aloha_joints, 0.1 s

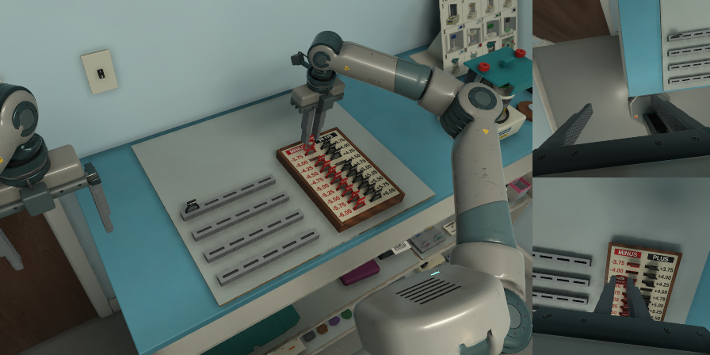R joints 111 42 -100 82 -75 96 -140, 669 -313 138, 0 1 -100, -1 -100 -1, 23. L joints 151 45 -122 97 -49 101 -136, 501 318 328, 0 0 -100, 0 -100 0, 128. Torso joints 618. Base. Camera 21 271 917, 55 -38 -74, -52 -85 5
[2.630, 0.792, -2.132, 1.691, -0.863, 1.759, -2.382, 1.00, 1.943, 0.737, -1.741, 1.438, -1.308, 1.682, -2.436, 0.18, 0.618, 0.000, 0.000, 0.000]

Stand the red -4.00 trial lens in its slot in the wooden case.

[2.629, 0.792, -2.132, 1.691, -0.863, 1.760, -2.382, 1.00, 1.935, 0.783, -1.744, 1.428, -1.331, 1.688, -2.491, 0.00, 0.618, 0.000, 0.000, 0.000]
